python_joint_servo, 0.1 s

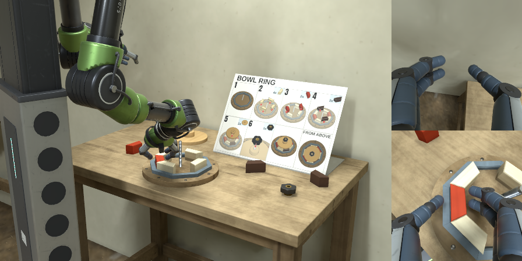R joints -19 -26 98 52 -85 13, 262 1 65, 32 60 -73, 92 -39 8, 39, tips 0 -29 146, 12 27 147, -12 26 146. L joints 62 8 93 63 -88 37, 482 615 262, 75 34 -57, 42 -91 0, 36, tips 0 27 145, 12 -26 146, -12 -26 146. Torso joints 807. Base. Camera -436 -1231 600, 54 79 -31, 83 -56 0
right.servo_j([-0.324, -0.453, 1.710, 0.912, -1.476, 0.218])
right.gripper.move(0.039)
right.move_thumb(0.000, -0.029, 0.146)
right.move_index(0.012, 0.027, 0.147)
right.move_middle(-0.012, 0.026, 0.146)
left.servo_j([1.078, 0.139, 1.622, 1.102, -1.543, 0.647])
left.gripper.move(0.036)
left.move_thumb(0.000, 0.027, 0.145)
left.move_index(0.012, -0.026, 0.146)
left.move_middle(-0.012, -0.026, 0.146)
torso.move(0.807)
base.move(0.000, 0.000, 0.000)

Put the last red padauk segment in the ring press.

right.servo_j([-0.366, -0.508, 1.773, 1.056, -1.364, 0.212])
right.gripper.move(0.046)
right.move_thumb(0.000, -0.033, 0.146)
right.move_index(0.012, 0.031, 0.147)
right.move_middle(-0.012, 0.031, 0.146)
left.servo_j([1.081, 0.142, 1.617, 1.103, -1.536, 0.645])
left.move_index(0.012, -0.025, 0.146)
